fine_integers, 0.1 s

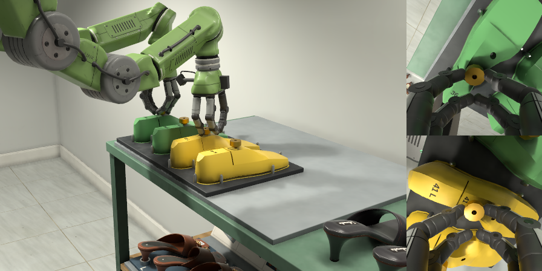R 575 -69 107, 4 -6 -100, 86 51 0, 21, tips 19 -18 147, 18 19 147, -18 9 143, -18 -10 144. L 556 171 107, -6 -4 -100, 59 -81 0, 20, tips 19 18 147, 18 -18 147, -18 -6 143, -18 6 143. Base. Camera -124 -1114 474, 52 80 -29, 84 -54 0
57511,-6913,10668,15217,26802,-488,2111,1864,-1835,14701,1842,1875,14707,-1842,945,14346,-1842,-1017,14375,55593,17102,10689,29682,9616,-1119,1979,1881,1800,14658,1842,-1778,14671,-1842,-646,14299,-1842,615,14283,0,0,0

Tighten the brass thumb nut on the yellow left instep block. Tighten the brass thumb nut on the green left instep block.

56661,-7137,10664,21505,22215,-731,642,1814,-1305,14482,1742,1078,14405,-1842,1205,14436,-1842,-1231,14415,55248,17903,10699,31329,1841,-1187,478,1881,1203,14408,1842,-777,14320,-1842,-899,14350,-1842,869,14334,-9,-13,-2
